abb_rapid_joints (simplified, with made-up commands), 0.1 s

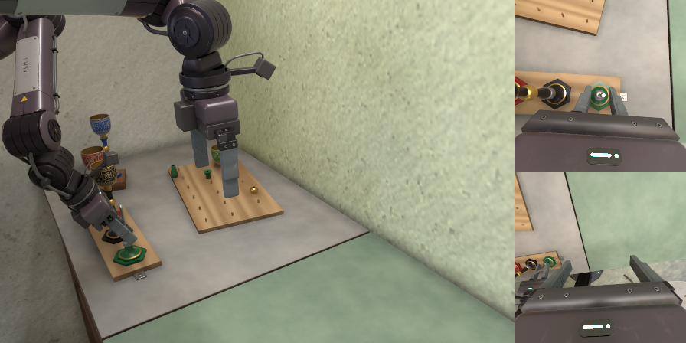R joints 147 27 -144 87 -75 49 132, 527 -264 1111, 0 0 -100, 0 -100 0, 110. L joints 117 2 -122 123 -66 -20 30, 417 19 890, 52 2 -86, 5 -100 0, 33. Torso joints 687. Base. Camera 320 -886 1406, 37 83 -42, 90 -43 -6
T_ROB_R: MoveAbsJ [146.6,27.5,-143.7,86.7,-74.8,48.6,131.9], v10, fine, tool0;
T_ROB_R: g_MoveTo 110.0;
T_ROB_L: MoveAbsJ [117.5,2.5,-121.6,123.1,-65.7,-19.6,30.0], v10, fine, tool0;
T_ROB_L: g_MoveTo 32.6;
Set_torso [687.4];
Set_base [0.0,0.0,0.0];

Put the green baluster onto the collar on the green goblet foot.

T_ROB_R: MoveAbsJ [146.6,27.6,-143.6,86.9,-74.8,48.5,132.0], v10, fine, tool0;
T_ROB_L: MoveAbsJ [122.8,5.3,-117.7,125.7,-67.4,-13.9,29.7], v300, fine, tool0;
Set_base [0.0,-0.1,0.0];
